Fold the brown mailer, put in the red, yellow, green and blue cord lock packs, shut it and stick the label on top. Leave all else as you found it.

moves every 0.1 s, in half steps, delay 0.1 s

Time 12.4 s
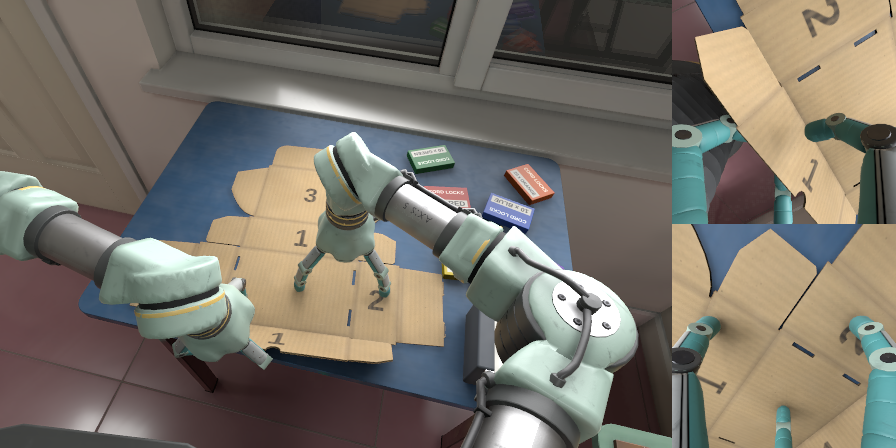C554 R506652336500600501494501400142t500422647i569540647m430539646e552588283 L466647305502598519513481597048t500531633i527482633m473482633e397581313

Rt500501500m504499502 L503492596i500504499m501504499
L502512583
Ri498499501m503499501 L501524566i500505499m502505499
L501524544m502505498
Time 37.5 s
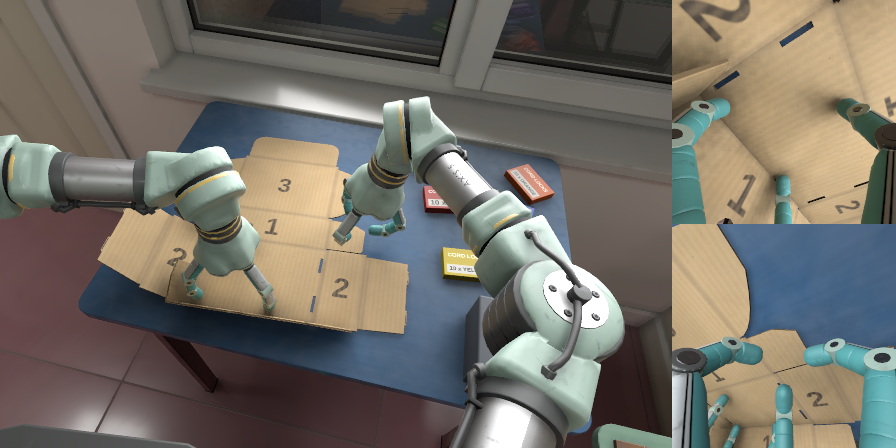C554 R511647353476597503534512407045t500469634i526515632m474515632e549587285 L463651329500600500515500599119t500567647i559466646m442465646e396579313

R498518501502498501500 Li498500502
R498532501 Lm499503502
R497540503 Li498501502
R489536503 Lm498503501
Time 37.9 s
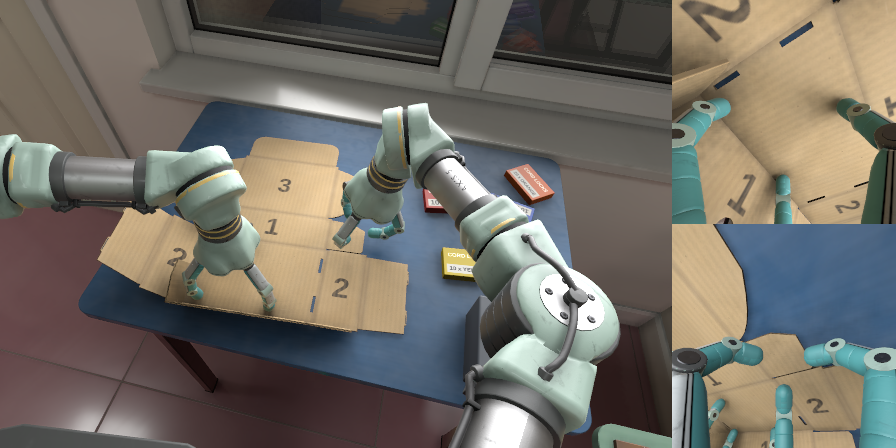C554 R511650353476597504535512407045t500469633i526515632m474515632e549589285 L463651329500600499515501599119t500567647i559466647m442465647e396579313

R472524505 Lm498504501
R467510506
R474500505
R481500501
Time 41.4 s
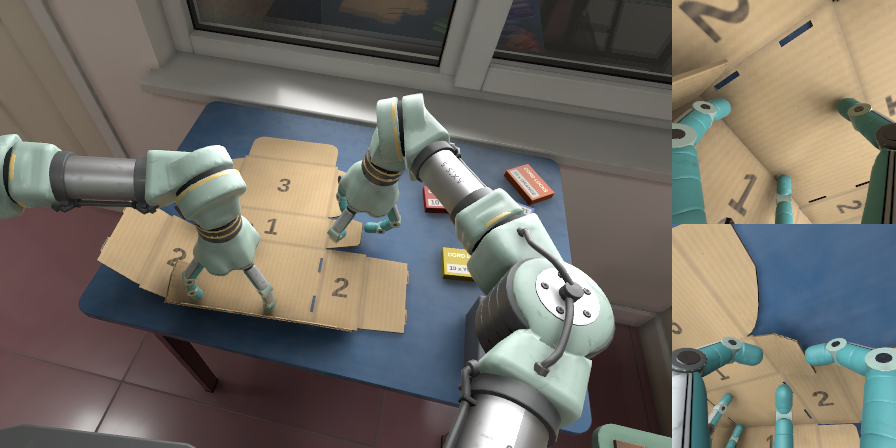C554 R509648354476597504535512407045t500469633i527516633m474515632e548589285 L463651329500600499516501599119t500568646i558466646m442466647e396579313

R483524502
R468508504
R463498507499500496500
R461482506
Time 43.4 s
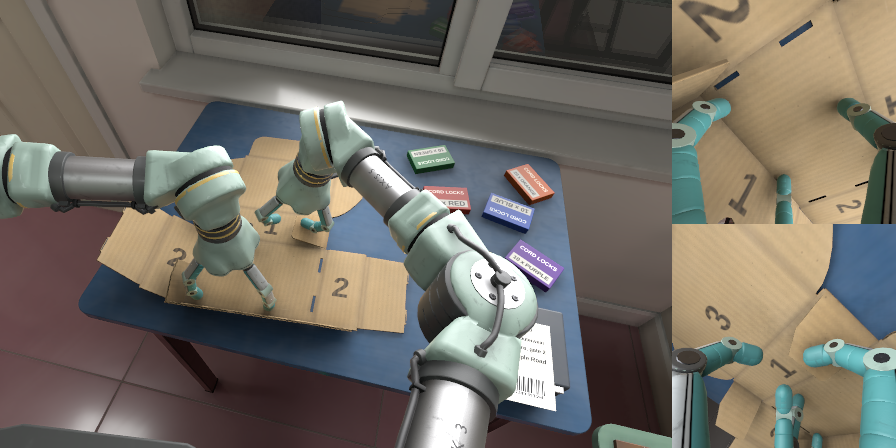C554 R483647360472595515499516401044t500469633i525515632m474515632e536593292 L463651329500600499516501599119t500568647i558466646m442466647e396579313

R562414469476500473500
R567428450469500475500 Lt500495501i496505502
R565444437466498478500i501500500
R554464438469498485500
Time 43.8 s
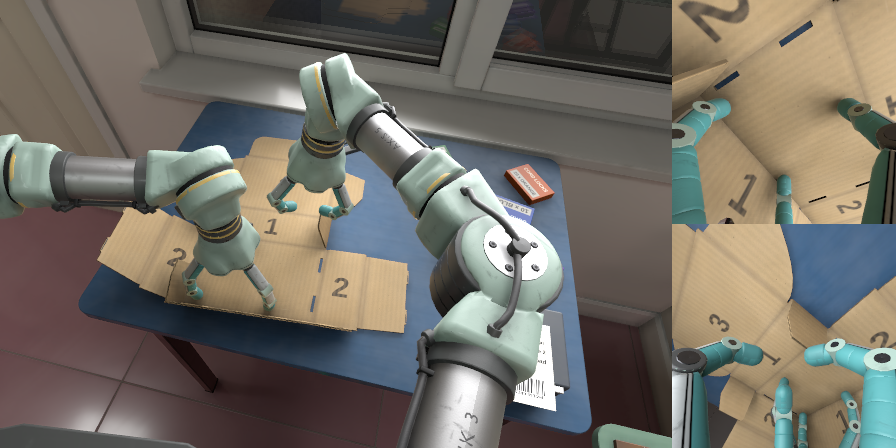C554 R492634356485599505499505400045t500469633i526515633m474515632e537580293 L463651329500600499516501599119t500568646i558466646m442466646e396579313

R541476449476498489500
R525486469
hold
Lt500495502
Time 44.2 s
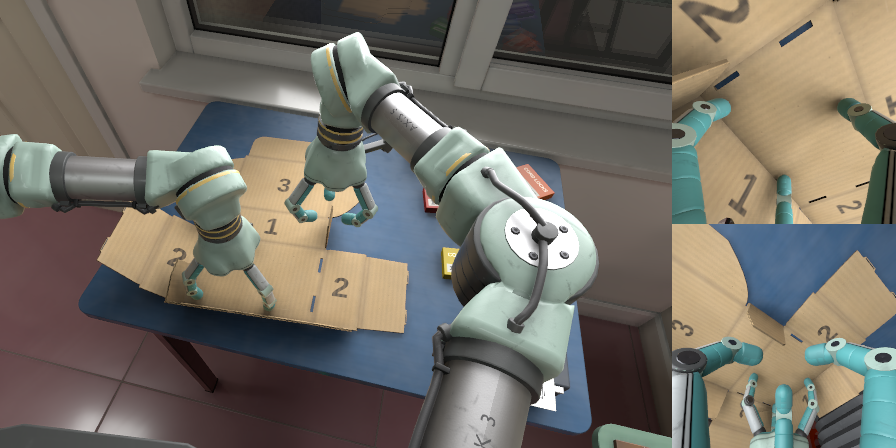C554 R500629347492599491500491400045t500469633i527515633m474515632e539573291 L463651329500600499516501599119t500568646i558466646m442466646e396579313

R501500498498500499500
Lm496504501
Lt500495501
Rt500476509i501501505m499501505 Lm499503501
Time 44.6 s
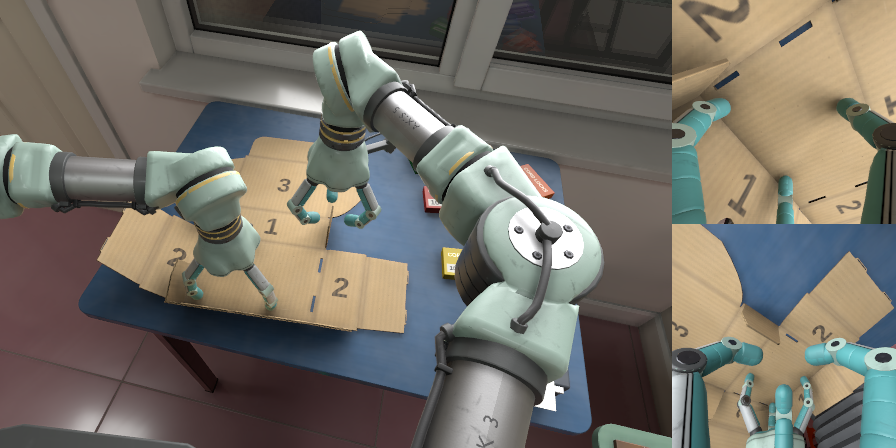C554 R501629346493599490500490401045t500469633i527515633m474515632e539573291 L463651329500600500516500599120t500567647i559466647m439468646e396579313

R498498499t500480510i510506505m490506505 Li496506502
Rt500481509i507504505m490506505 Lm501502501
Rt500483505i507504504m482510503 Lm502502501
Rt500482504i505503504m485509503 Lm503502501
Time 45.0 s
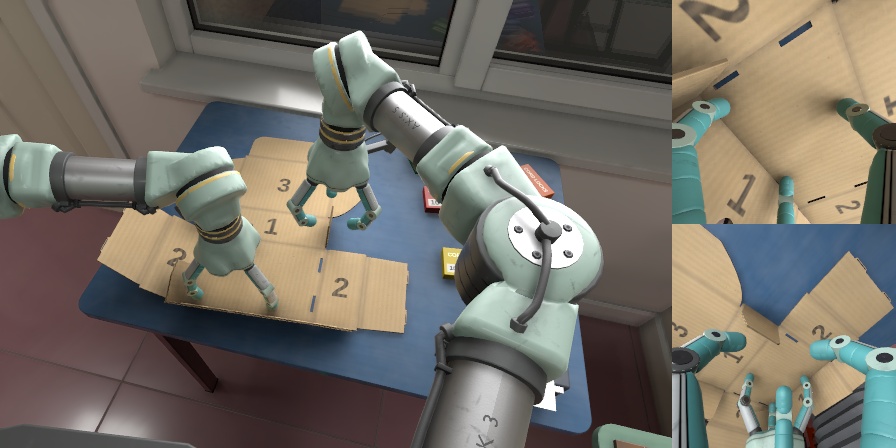C554 R501629346493599490500490401069t500448643i533519638m467519637e539573291 L463651329500600500515500599120t500567647i559466647m438468646e396579313

Rt500482502i505503504m487507502 Lt500496500i495506502
Rt500492501i505503504m490505502 Lm504502502
Rt500495501i506503503m492504502 Li495507502
Rt500494500i506504503m493504502 Li494507502m505501502
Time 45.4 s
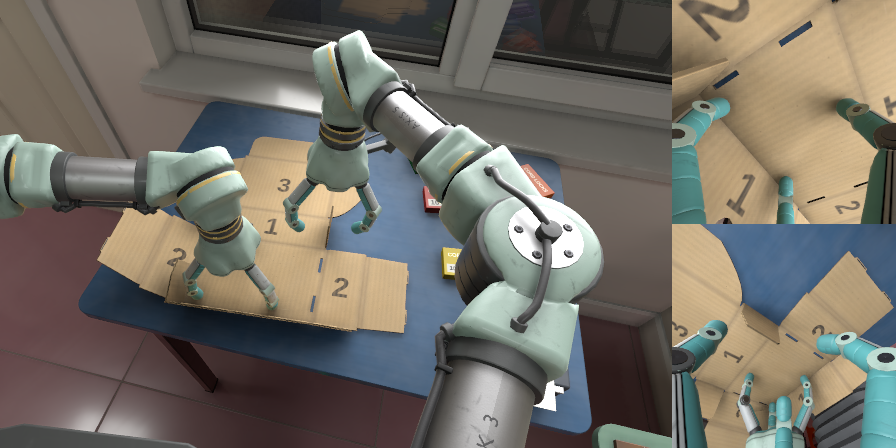C554 R501629346493599490500490401100t500428647i540523643m451528641e539573291 L463651329500600500515500599120t500567647i559466647m438467646e396579313

Rt500493499i506504502m493504501 Lm506501502
Rt500492498i506504502m493504501
Rt500492498i506504502m493504501 Lm507501502
Rt500493499i506503502m494504501 Li493507502
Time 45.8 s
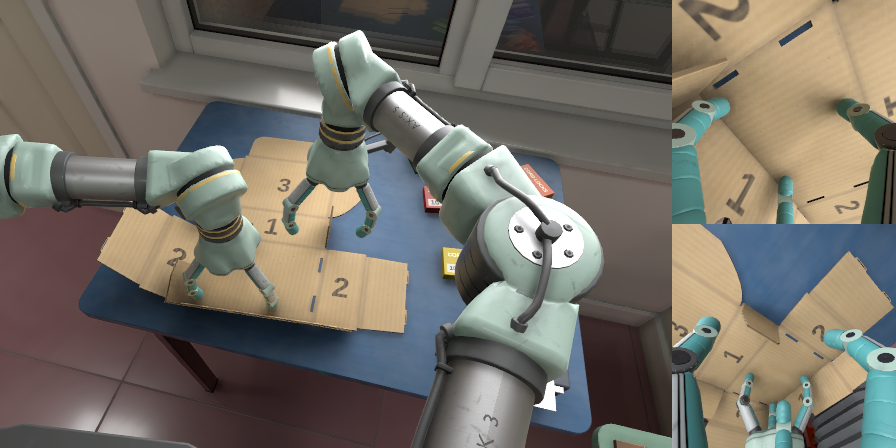C554 R501629346493599490500490401118t500421647i547527646m442533643e539573291 L463651329500600500515500599120t500567647i559466647m439467646e396579313

Rt500494498i506503501m494504500 Lm508501502
Ri510506499m504498504 Lt500497501
Ri507504500m495503500 Li492507502m509501502
Rt500501500i506503501m492505499
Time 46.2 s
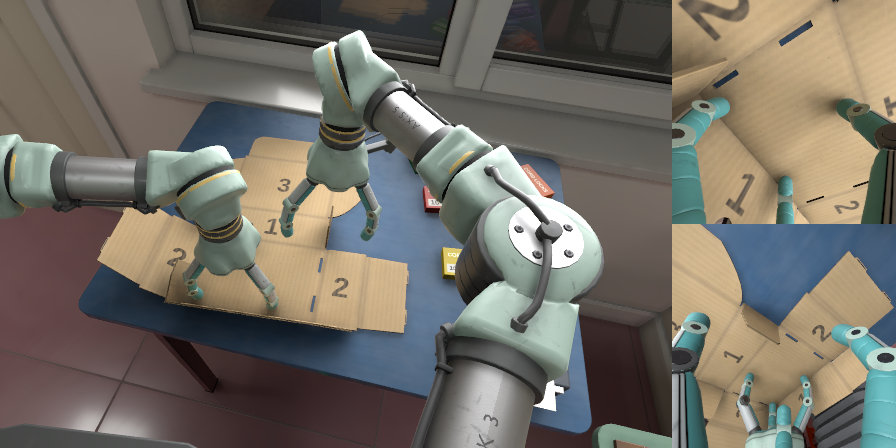C554 R501629346493599490500490401135t500413644i555532648m435537644e539573291 L463651329500600500515500599120t500567647i560466646m439467646e396579313

Ri504502501m489506497 Li492507502m510501502
Ri505503500m491505497 Li493504501m507501501
Ri506504499m492505497 Lt500494501i490506502m511504502
Ri507504499m493504497 Lt500492501i488506502m512505502
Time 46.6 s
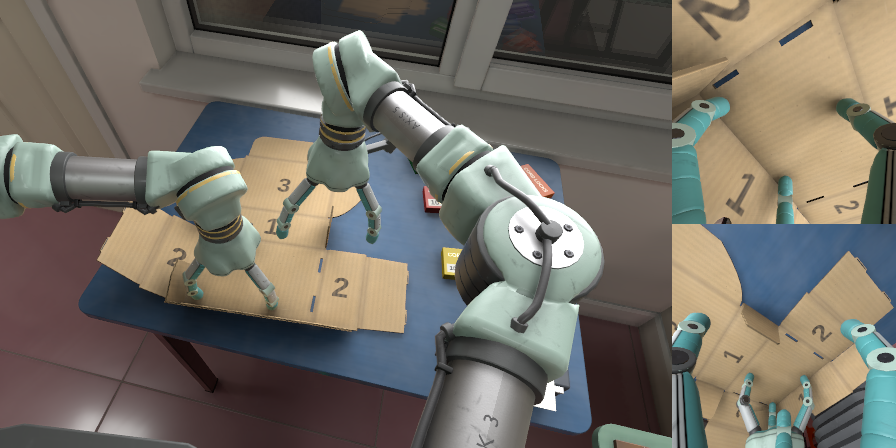C554 R501629346493599490500490401142t500414644i563536648m426542643e539573291 L463651329500600500514500599120t500567647i560466646m439467646e396579313

Ri506503499m493504497 Lt500493501i489506502m511505502
Ri504502499m494504497 Lt500494501i491505502m510504502
Rm494503497 Lt500495501i492505502m509503502
Li493504502
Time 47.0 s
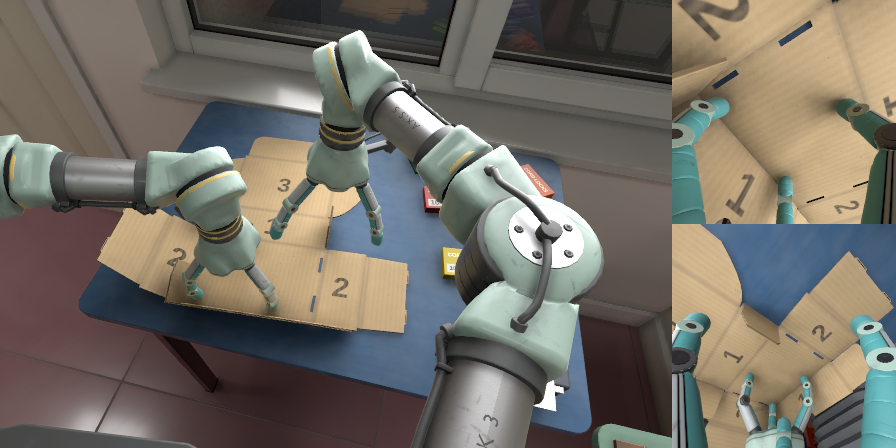C554 R501629346493599490500490401142t500414644i571541647m417548639e539573291 L463651329500600500515500599120t500566647i560466646m439467646e396579313

Lt500496501m508503502
Li494504502m507502502
Lt500497500
hold
R500510500
R501526496 L495534495
R502548492e507540498 Li495503502
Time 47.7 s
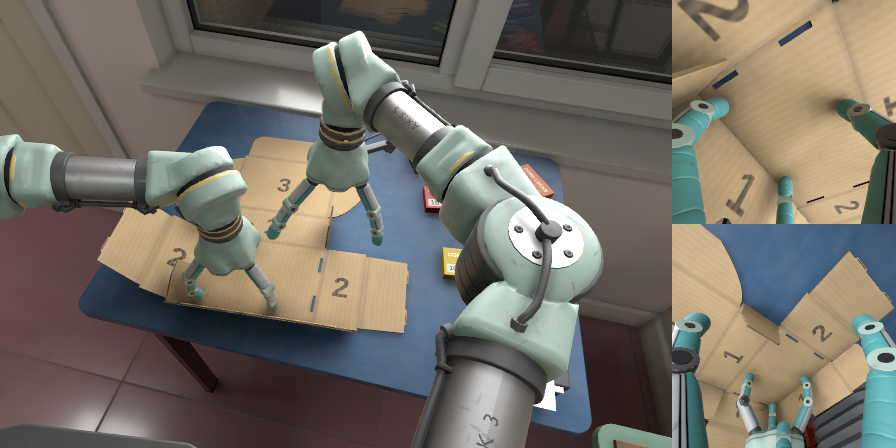C554 R501630346493599490500490401142t500414644i571541647m414549637e539573291 L463651329500600500515500599121t500566646i560465646m439467646e396579313

R505564489 Lm506502502
R505566489 Lt500498501i495503501m506502501
R505560491
R502542486
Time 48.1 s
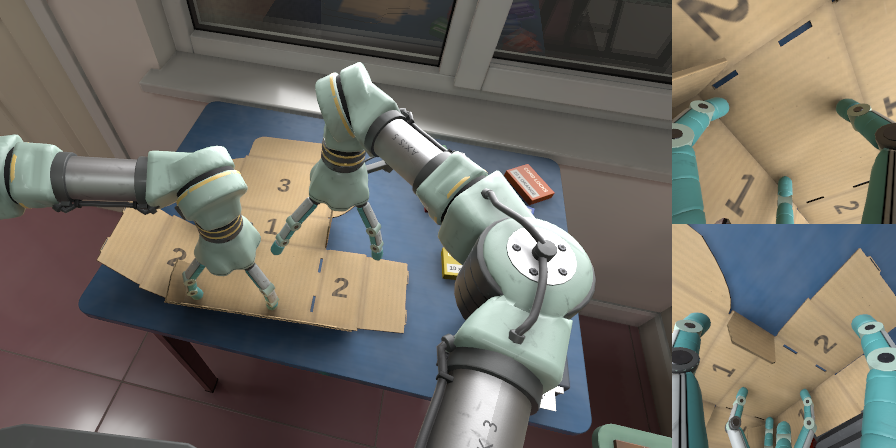C554 R501639345493599490500490401142t500414644i571541647m414549637e541579291 L463651329500600500515500599121t500566646i560465646m439466646e396579313

R498524479 L493534494
R497508472 Lt500499501i496503502m505501502
R497500474 Li496502502
R497498481501500502500
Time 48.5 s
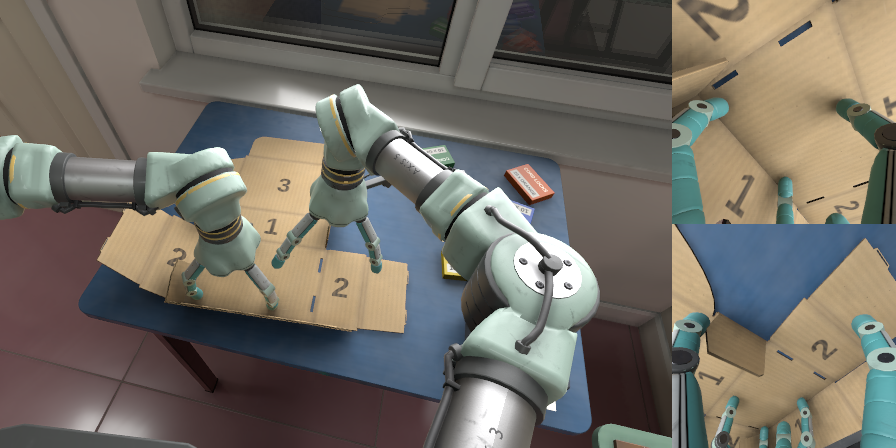C554 R501643342493599490500490401142t500412644i571541647m414549637e543583289 L463651329500600501515499599121t500566647i560465645m439466645e396579313

R498498485501500504500t500503502 L495534496500504500500
R500496485502500507500t500506503 Li497502501m504501501
R500494485502498507500
R500494485504498509500 L495534496499506502500
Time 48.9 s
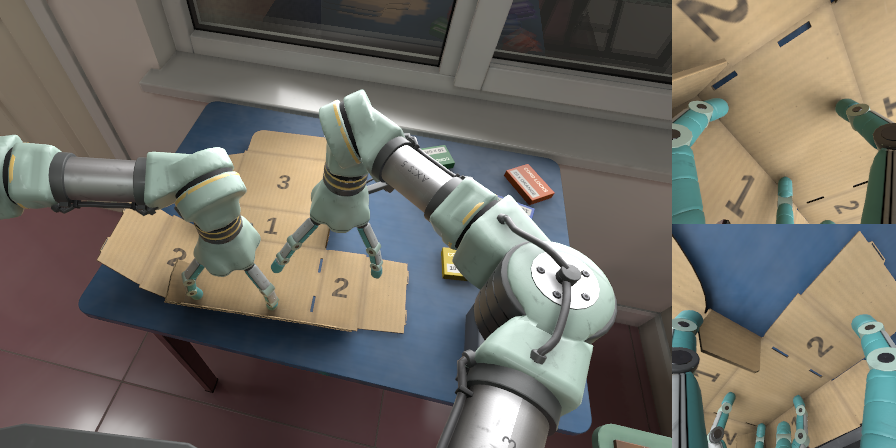C554 R501643340491599492500492400142t500408642i571541647m414549637e546583287 L463651329500600501515499599121t500566647i560465645m438466645e396579313

R500496485504496509500
R502496486504496509500
R499496487504496509500 Lt500501500i498503502m505501502
R500496485504496509500
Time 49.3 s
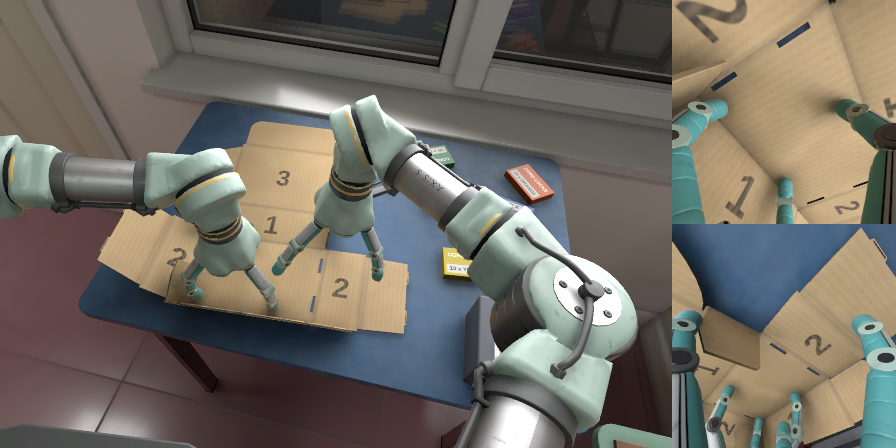C554 R502642338486599495501495400142t500408642i571541647m414549637e550584284 L463651329500600501516499599121t500566647i559464645m438466645e396579313

R500496485504496509500
R500496485504494509500
R500496484504494509500
R500496484504492509500
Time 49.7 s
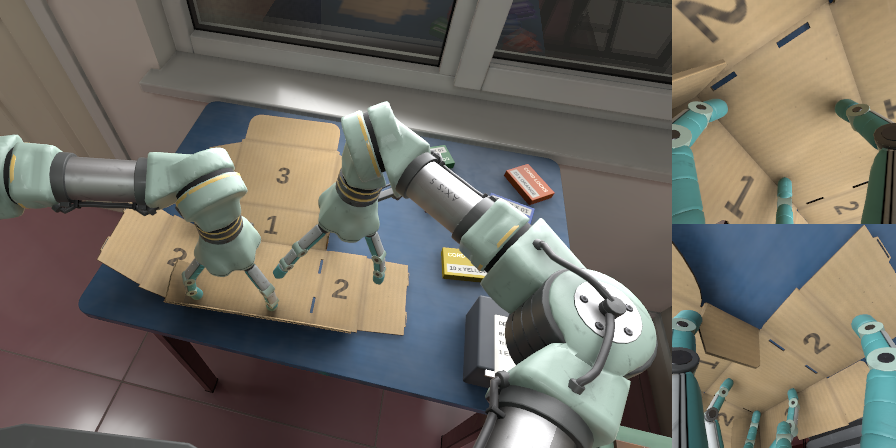C554 R502641337481598497503498400142t500408642i571541647m414549637e553586282 L463651329500600501516499599121t500565647i559464645m438465645e396579313

R500496484504492509500
R501498482504492509500
R501498482504492509500
R501498482504492509500
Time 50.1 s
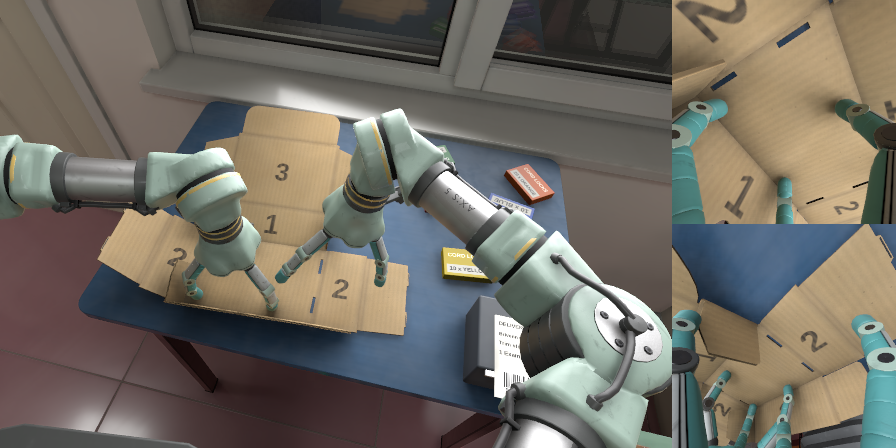C554 R502641335477597500507502400142t500407641i571541647m414549637e557587279 L463651329500600501516499599121t500565647i559464645m438465645e396579313

R501498482504492509500
R499500479504492509500
R500500477504490509500
R500502477502490509500
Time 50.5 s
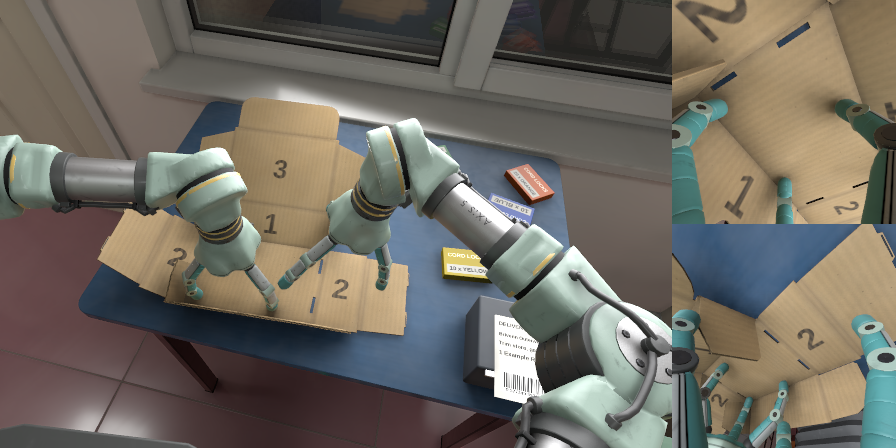C554 R503640333472596503510506401142t500407641i571541647m414549637e560588275 L463651329500600501516499599121t500565647i559464645m438465645e396579313

R502502478502490507500
R501504475500490506500
R501498480503492505500
R501498480503492505500
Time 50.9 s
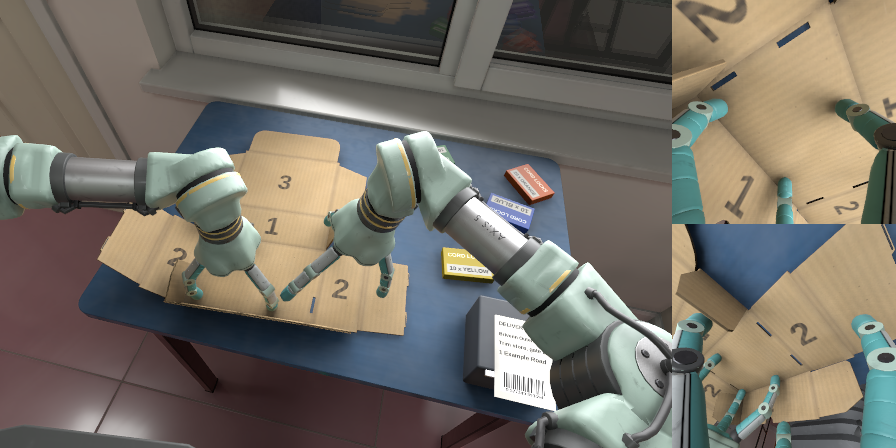C554 R503640329468595503515508401142t500415645i571541647m414549637e563590272 L463651329500600501516499599121t500565646i559464645m438466645e396579313

R501500480505492504500
R499502479503492503500
R500502477504494501500
R498504477502494501500 L495534495500502500500
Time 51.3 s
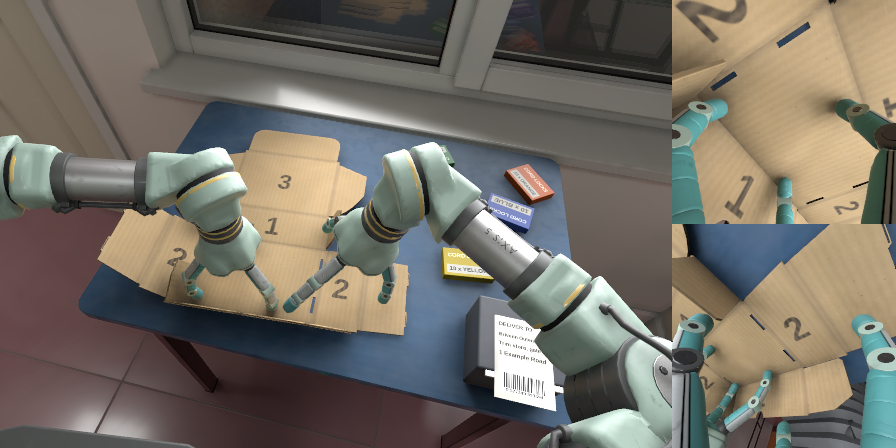C554 R503640326466594503519511402142t500416646i571541647m414549637e566591269 L463651329500600501516499599121t500565646i559464645m438466645e396579313

R499504475502496499500
R499506475503496497500
R496506476504498495500 L493534494500500500500
R496506478
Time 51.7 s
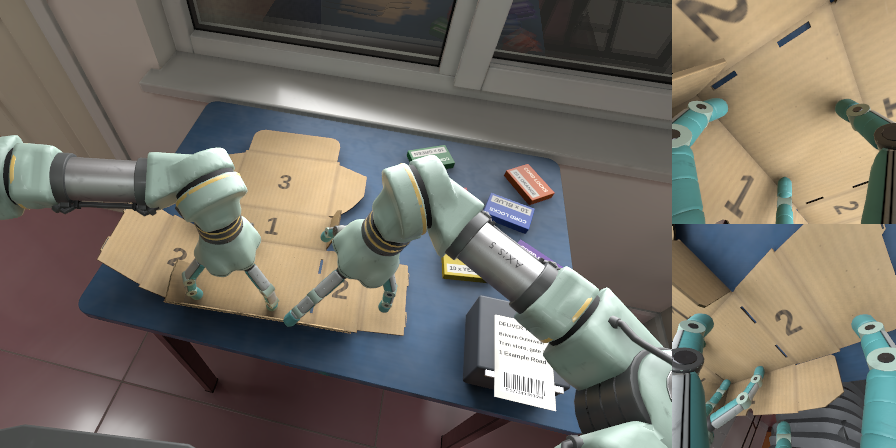C554 R503641322466594504522512403142t500416646i571541647m414549637e568591266 L463651329500600501516499599121t500566646i560464645m439466645e396579313

R496506478500500494500
R496504482500500494500
L493534496500500500500
hold
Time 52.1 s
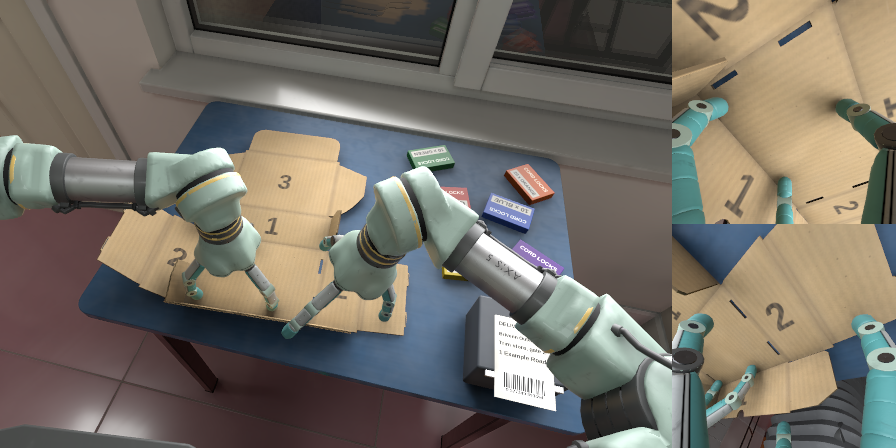C554 R503642318470595505522512403142t500416646i571541647m414549637e569591265 L463651329500600501515499599121t500566646i560465645m439466645e396579313

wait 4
R496498501
hold
hold
hold
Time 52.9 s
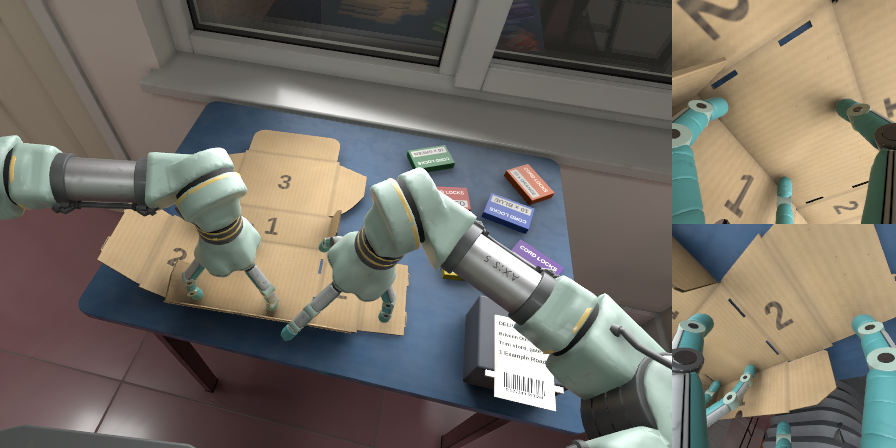C554 R503642318470595505522512403142t500416646i571541647m414549637e568591265 L463651329500600501515499599121t500566646i560465645m439466645e396579313

hold
R517500507495498503500 L493536496
R536500514491494504500 L493538496
R556500523484492504500 L493540496
R561498533484490500500 L493542496
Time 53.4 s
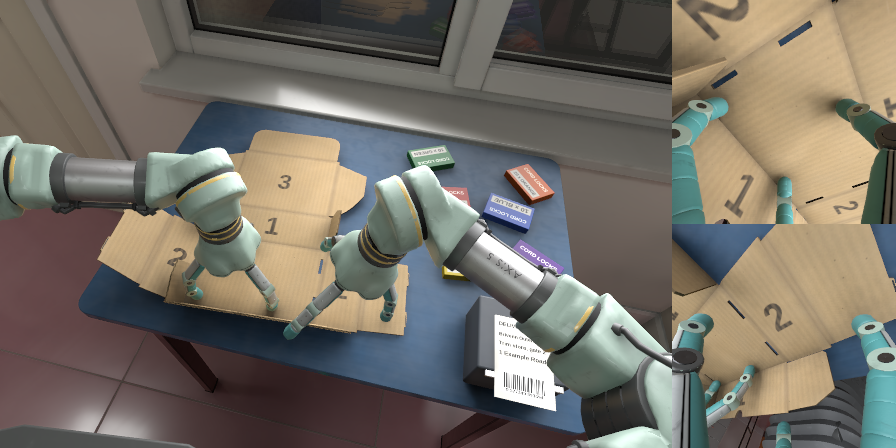C554 R505642319469595503523510403142t500416646i571541647m414549637e569591265 L463651329500600501515499599121t500566646i560465645m439466645e396579313

R547496550485490488500
R524494565488492474500
R492490566492494469500
R470486556495498474500
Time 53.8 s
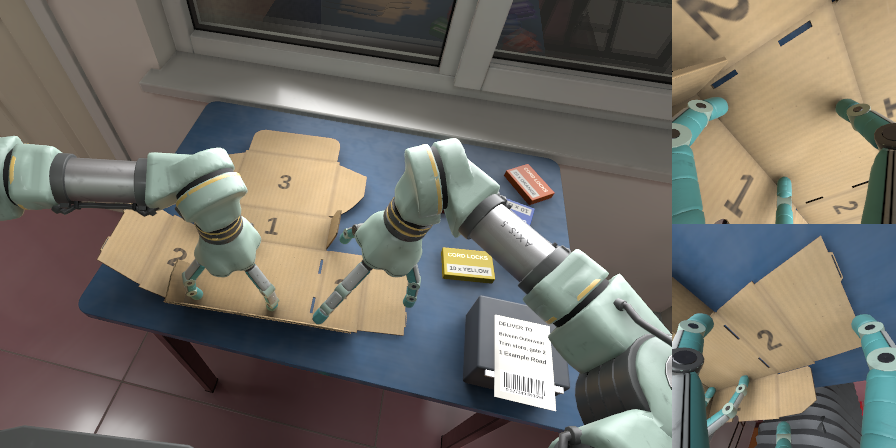C554 R513642325473596493529501404142t500416646i571541647m414549637e565587270 L463651329500600501515499599121t500566646i561465645m439466645e396580313

R454486539498498483500
R447488527
R448494517
R454500510t500501500
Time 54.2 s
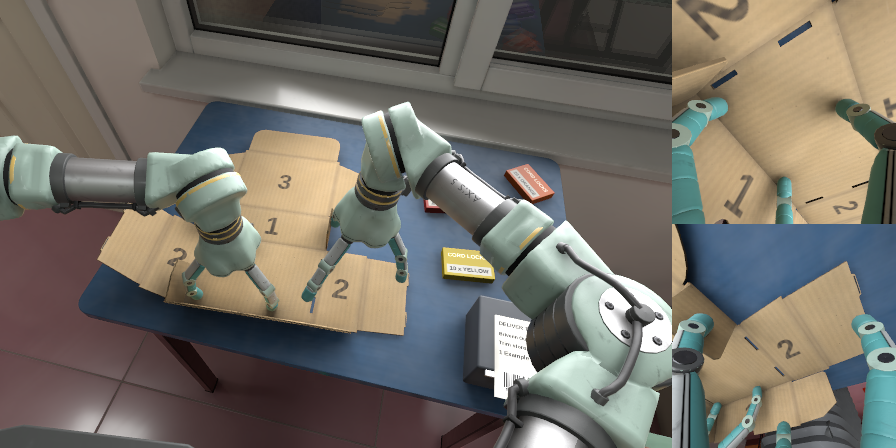C554 R508640333484598491530496405142t500416646i571541647m414549637e556583280 L463651329500600501515499599121t500566646i561465645m439465645e396580313

R469502506t500502501
R484502504t500502501
R507498504t500502501
R527496507t500502501
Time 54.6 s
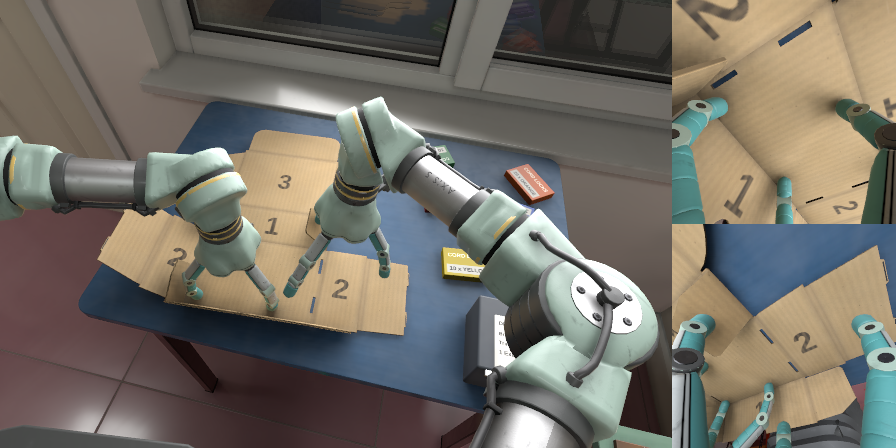C554 R502640334485598491530496405142t500418646i571541647m414549637e552583283 L463651329500600501515499599121t500566646i561465645m439465645e396580313

R542496513t500502501
R545496525
R535500539
R519502551500502500500
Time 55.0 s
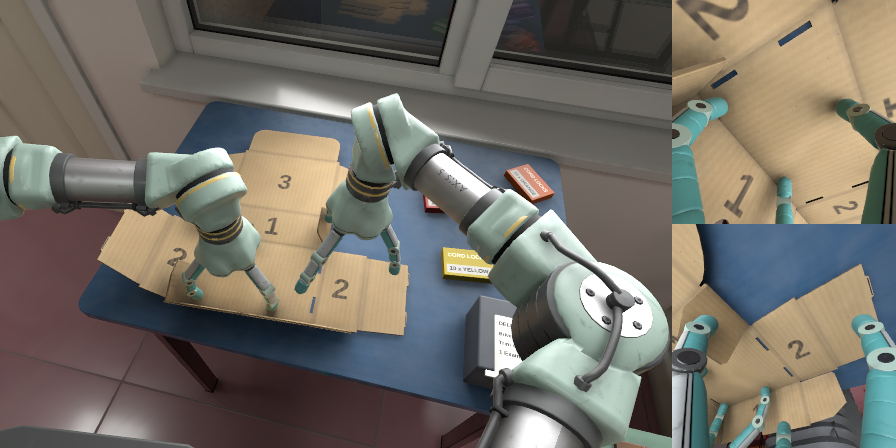C554 R508640336485598491530496405142t500420648i571541647m414549637e553582282 L463651329500600501515499599121t500566646i561465645m439465645e396580313

R498506547499512498500
R480506536499524496500
R466508518498534493500
R459508505498540493500
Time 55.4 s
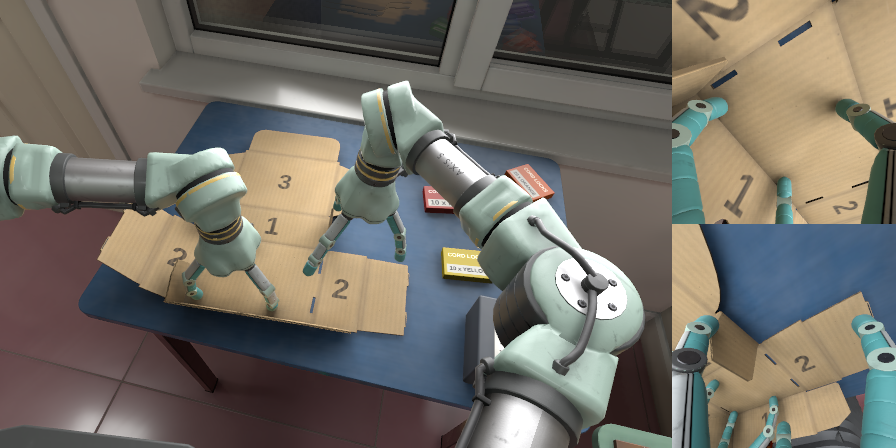C554 R509641343485598491525495403142t500420648i571541647m414549637e549582285 L463651329500600501515499599121t500566646i561465645m439465645e396580313

R461506500499538496500
R467506499499532496500
R477504500499522498500
hold
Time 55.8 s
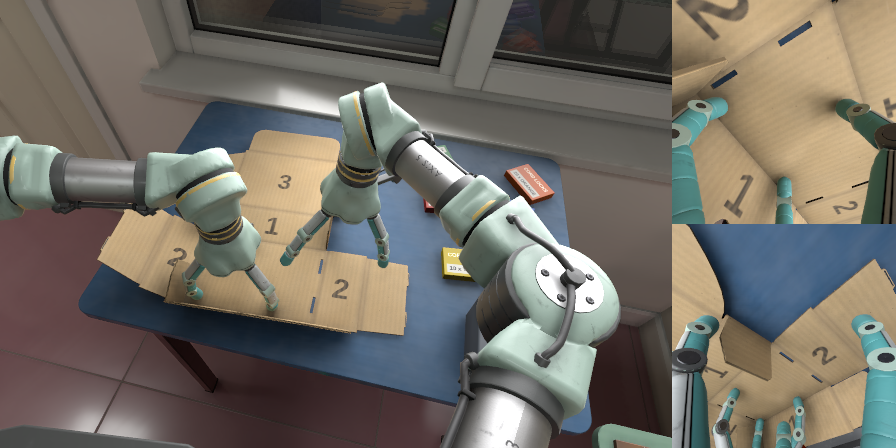C554 R503642343486599494503494400142t500420648i571541647m414549637e546584287 L463651329500600501515499599121t500566646i561465645m439465645e396580313

hold
hold
R500498500
hold
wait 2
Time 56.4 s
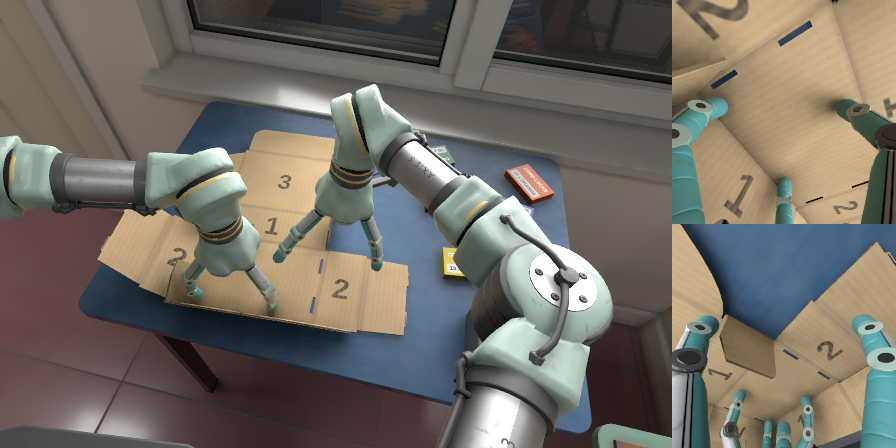C554 R502642343487599494499493400142t500420648i571541647m414549637e546584287 L463651329500600501515499599121t500566646i561465645m439465645e396580313

hold
R500500500
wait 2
R501500498
R502500494500498500500
R501500488501498498500
R500500485
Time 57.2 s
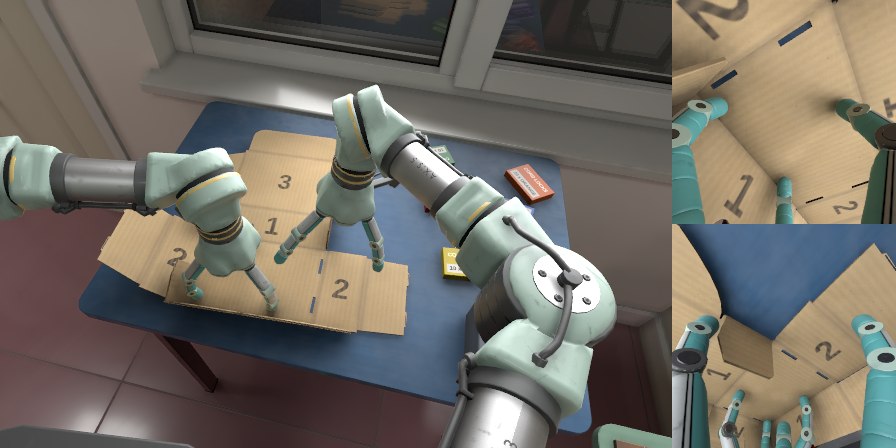C554 R502642343487599494500493400142t500420648i571541647m414549637e546584287 L463651329500600501515499599121t500566646i561465645m439465645e396580313

R498500483 L493542496499502502500
R499500481t500502501
R499500479499498502500t500504501 L493542496499504502500
R500500477499498504500t500505502
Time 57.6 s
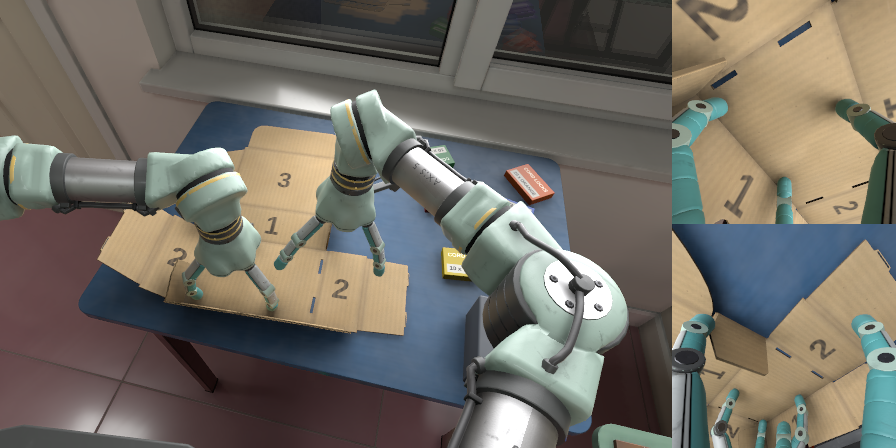C554 R502642340487599494500494400142t500416646i571541647m414549637e548584286 L463651329500600501515499599121t500566646i560465645m439465645e396580313

R500500477500498506500
R500500477500498506500 L495542496499504502500
R501500482500496506500
R498502485500496506500
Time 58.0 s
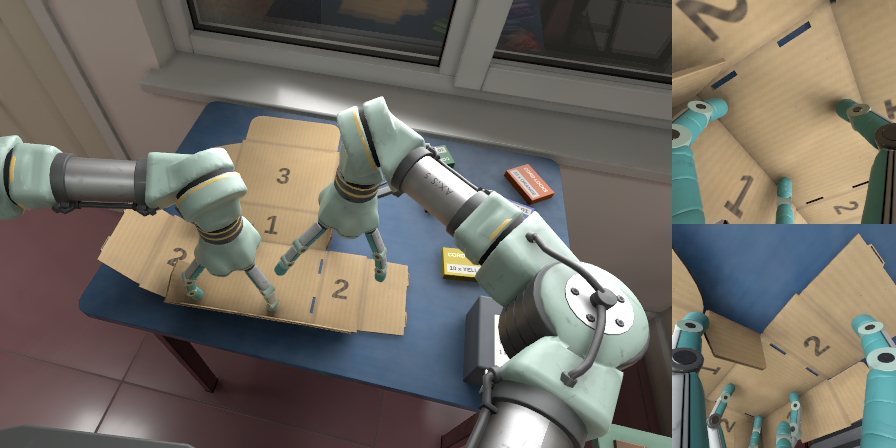C554 R503641338485599497501497400142t500412644i571541647m414549637e552585283 L463651329500600501516499599121t500566646i560464645m439465645e396579313

R499502489
R498504491497498503500
hold
hold
